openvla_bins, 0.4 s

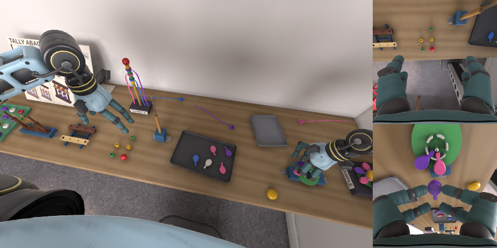R 403 145 601, -29 44 85, -37 76 -53, 20, tips 19 -18 109, 19 18 109, -19 15 108, -19 -15 108. L -240 -10 496, 0 57 82, 97 20 -14, 112, tips 19 66 131, 19 -66 131, -19 -66 131, -19 66 131. Base. Camera 644, 0 -57 -82

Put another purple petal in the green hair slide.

170 149 130 128 116 112 39 128 128 128 128 128 128 128 128 128 128 128 128 128 128 128 128 128 128 255 128 128 128 128 128 128 128 128 128 128 128 128 128 128 128
